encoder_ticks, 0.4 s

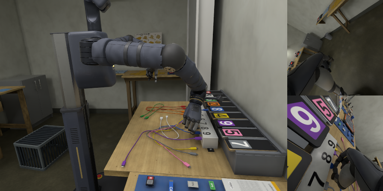R joints 86 31 -120 82 -89 98 -22, 471 -274 25, -22 7 -97, -36 -93 1, 0, tips 17 40 108, 19 53 109, 6 45 62, -10 43 56, -22 41 51. L joints 111 62 -130 111 -95 105 -28, 388 413 144, -18 -7 -98, 34 -94 0, 71, tips 15 12 123, 15 -104 124, 6 -43 74, -10 -40 67, -21 -39 60. Torso joints 710. Base. Camera 207 -1006 432, 7 96 -28, 99 -9 -5
3027,2401,684,2981,1034,3159,1800,0,17,40,108,19,53,109,6,45,62,-10,43,56,-22,41,51,3316,2759,567,3314,967,3239,1729,71,15,12,123,15,-104,124,6,-43,74,-10,-40,67,-21,-39,60,710,0,0,2048

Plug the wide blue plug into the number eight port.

3027,2397,686,2969,1033,3159,1791,0,22,66,86,25,28,86,6,44,63,-10,43,56,-22,41,52,3309,2748,571,3309,976,3237,1739,67,15,8,124,15,-101,125,6,-43,74,-10,-39,67,-21,-39,59,710,0,0,2048
